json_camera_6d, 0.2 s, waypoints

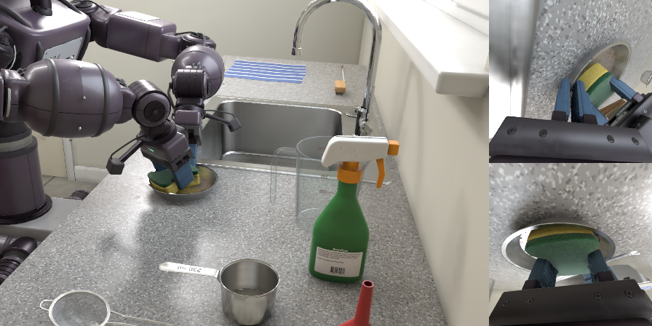R -138 25 961, 21 75 63, -73 -31 61, 44. L -123 1 1019, -3 98 -19, 4 -19 -98, 7. Camera 1362, 4 -91 -41
{"right": {"position": [-0.138, 0.025, 0.961], "rotation": [-0.652, 0.584, -0.483, -0.729, -0.307, 0.612], "gripper": 0.044}, "left": {"position": [-0.123, 0.001, 1.019], "rotation": [0.999, 0.040, 0.029, 0.036, -0.186, -0.982], "gripper": 0.007}}

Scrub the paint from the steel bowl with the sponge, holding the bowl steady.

{"right": {"position": [-0.126, 0.029, 0.956], "rotation": [-0.629, 0.588, -0.508, -0.754, -0.305, 0.581], "gripper": 0.042}, "left": {"position": [-0.120, 0.000, 1.020], "rotation": [0.999, 0.034, 0.037, 0.043, -0.184, -0.982], "gripper": 0.007}}
